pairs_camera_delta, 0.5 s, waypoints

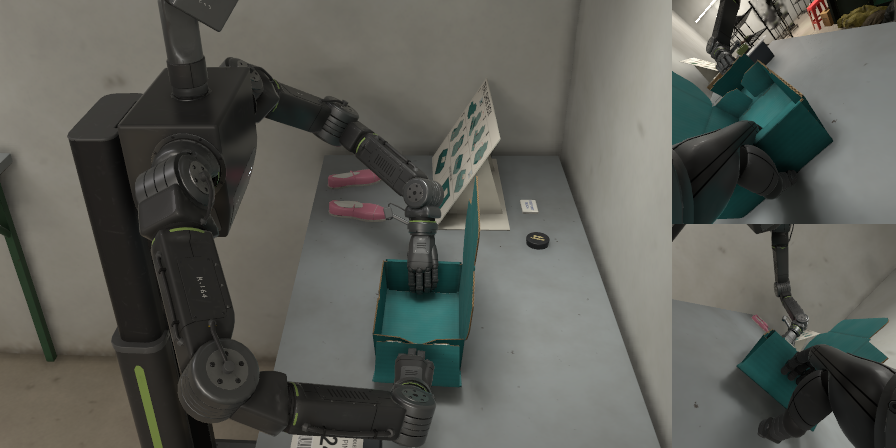R 123 281 1294, 11 47 88, 9 -88 46, 60, tips 13 3 104, 18 75 105, 3 77 106, -10 76 102, -23 77 91. L 174 135 1610, 6 82 56, 13 -57 81, 5, tips 13 -32 103, 17 -48 104, 4 -50 103, -11 -49 101, -23 -54 91. Base. Camera 990, -5 -85 -53

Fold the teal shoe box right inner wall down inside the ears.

R: position x=+7 y=-47 z=+40 rotation rx=+12.6 ry=+0.4 rz=-1.6 grip=+1 thumb thumb_x=+0 thumb_y=-1 thumb_z=+0 index index_x=+0 index_y=+1 index_z=+0 middle middle_x=+0 middle_y=+1 middle_z=+0 ring ring_x=+0 ring_y=+0 ring_z=+0 little little_x=+0 little_y=+0 little_z=+0 | L: position x=-1 y=+6 z=+4 rotation rx=+0.0 ry=-0.2 rz=+0.4 grip=-4 thumb thumb_x=+2 thumb_y=-17 thumb_z=-7 index index_x=+0 index_y=+6 index_z=-2 middle middle_x=+0 middle_y=+1 middle_z=-1 ring ring_x=+0 ring_y=+2 ring_z=-1 little little_x=+0 little_y=+0 little_z=+0 | base forward=+0 left=+0 turn_left=+0.0
